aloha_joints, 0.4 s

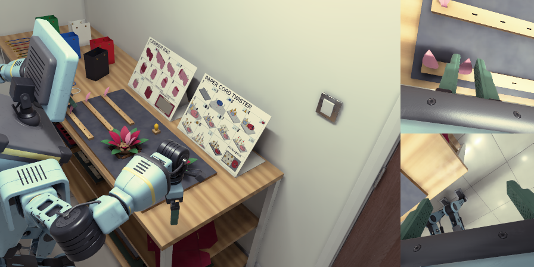R joints 30 116 19 103 118 -97 40, 420 -471 207, 0 0 -100, -35 -94 0, 110. L joints 142 96 -95 138 -99 83 -133, 408 408 77, 41 2 -91, 7 -100 1, 22. Torso joints 280. Base. Camera 14 -1089 1062, 50 62 -61, 82 -57 9
[2.486, 1.678, -1.658, 2.408, -1.735, 1.440, -2.329, 0.20, 0.529, 2.019, 0.331, 1.790, 2.061, -1.687, 0.696, 1.00, 0.280, 0.000, 0.000, 0.000]

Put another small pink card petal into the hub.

[2.476, 1.678, -1.664, 2.411, -1.747, 1.433, -2.326, 0.20, 0.530, 2.019, 0.331, 1.790, 2.061, -1.688, 0.696, 1.00, 0.280, 0.000, 0.000, 0.000]
